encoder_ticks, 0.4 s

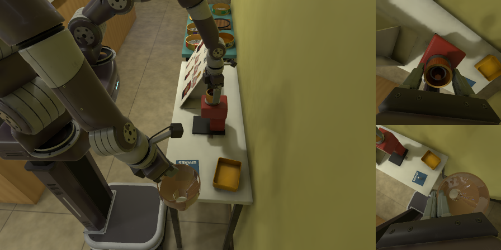R joints 26 -6 43 120 69 25 53, 359 -238 351, 36 27 -90, 58 -81 -1, 6. L joints 6 52 14 88 -1 26 -167, 491 238 202, -1 0 -100, 32 -95 -1, 68. Torso joints 853. Base. Camera 428 -558 862, -4 68 -73, 100 4 -3
2350,1985,2537,3418,2835,2334,2656,6,2121,2643,2209,3047,2042,2346,143,68,853,0,0,2048

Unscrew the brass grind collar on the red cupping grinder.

2349,1985,2537,3418,2835,2334,2656,0,2121,2641,2210,3049,2041,2340,142,48,853,0,0,2048
